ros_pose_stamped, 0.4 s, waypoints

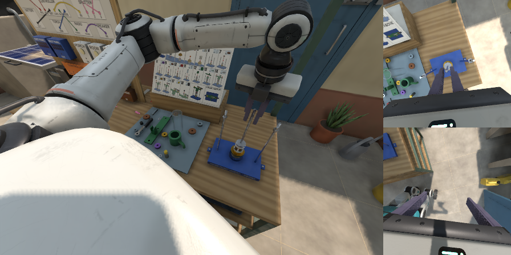R 337 -381 367, 0 0 -100, 0 -100 0, 128. L 502 152 255, 23 5 -97, 22 -98 0, 20. Base. Head 45 46. Camera 128 57 550, 50 49 -71, 70 -71 0
right_pose: {position: {x: 0.3371, y: -0.3813, z: 0.3672}, orientation: {x: -1.000, y: 0.000, z: 0.000, w: 0.000}}
right_gripper: {position: 0.1280}
left_pose: {position: {x: 0.5017, y: 0.1517, z: 0.2554}, orientation: {x: -0.987, y: -0.108, z: -0.120, w: 0.011}}
left_gripper: {position: 0.0198}
base: {forward: 0.0000, left: 0.0000, turn_left: 0.000}
head: {pan: 0.780, tilt: 0.794}

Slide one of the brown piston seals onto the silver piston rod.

right_pose: {position: {x: 0.3371, y: -0.3812, z: 0.3675}, orientation: {x: -1.000, y: 0.000, z: 0.000, w: 0.000}}
left_pose: {position: {x: 0.5017, y: 0.1559, z: 0.3047}, orientation: {x: -0.986, y: -0.111, z: -0.124, w: 0.015}}
base: {forward: -0.0002, left: 0.0000, turn_left: 0.000}
